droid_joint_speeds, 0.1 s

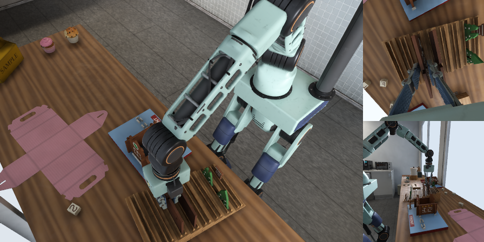R joints -22 38 -17 90 12 54 101, 565 91 964, 0 0 -100, -99 17 0, 22. Torso joints 381. Base. Camera 727 341 1690, -40 -48 -78, -77 63 0

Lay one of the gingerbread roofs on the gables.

[0.00, 0.01, 0.00, -0.01, 0.00, 0.00, 0.00, 0.95, 0.000, 0.000, 0.000, 0.00]
